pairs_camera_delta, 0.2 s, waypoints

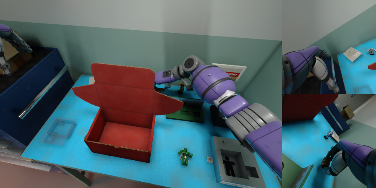R 94 -27 712, -6 44 90, -99 -16 1, 32, tips 15 22 124, 23 68 125, 6 68 125, -10 42 56. L -382 -107 423, 0 65 76, 5 76 -65, 96, tips 15 12 123, 21 -106 124, 4 -106 125, -13 -107 122. Base. Head -8 47. Camera 557, 0 -68 -73

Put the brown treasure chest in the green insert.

R: position x=+8 y=-2 z=-41 rotation rx=+2.5 ry=-4.2 rz=-1.6 grip=-15 thumb thumb_x=+1 thumb_y=+12 thumb_z=-3 index index_x=-1 index_y=-8 index_z=-2 middle middle_x=+0 middle_y=-5 middle_z=-2 ring ring_x=+0 ring_y=+0 ring_z=+0 | L: position x=+0 y=+0 z=+0 | base forward=+0 left=+0 turn_left=+0.0
